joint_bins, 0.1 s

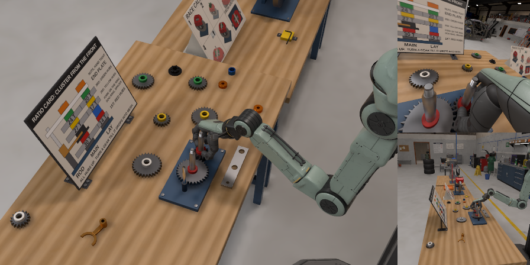R joints 8 3 113 -1 -74 33, 615 -36 54, 20 30 -93, 83 -56 0, 15, tips 22 32 129, 23 79 131, 8 54 76, -13 51 68. Torso joints 655. Base. Camera 61 1002 1464, 32 -59 -75, -88 -47 0

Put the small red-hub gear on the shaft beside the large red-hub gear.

128 128 127 128 129 128 0 128 128 128 128 128 128 128 128 128 128 128 128 128 128 128 128
